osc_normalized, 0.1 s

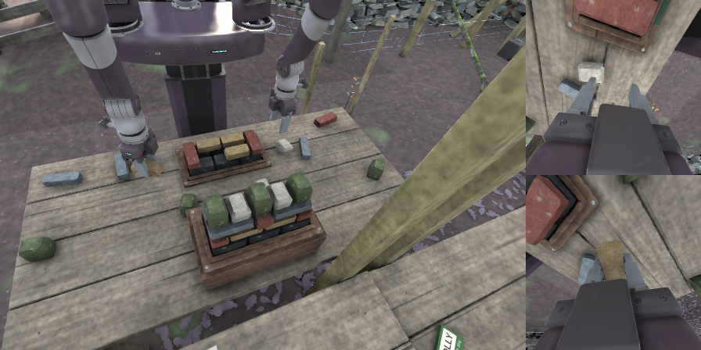R 340 -178 897, 0 -1 -100, 92 -39 0, 39. L 210 264 892, 0 -2 -100, -97 -23 1, 61. Base. Camera 877 -15 1513, -57 21 -79, 24 97 8

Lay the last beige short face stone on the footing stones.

[-0.029, 0.141, 0.014, -0.008, -0.003, 0.089, 0.37, -0.045, 0.149, -0.014, 0.004, -0.006, 0.017, -0.30, 0.000, 0.000, 0.000]
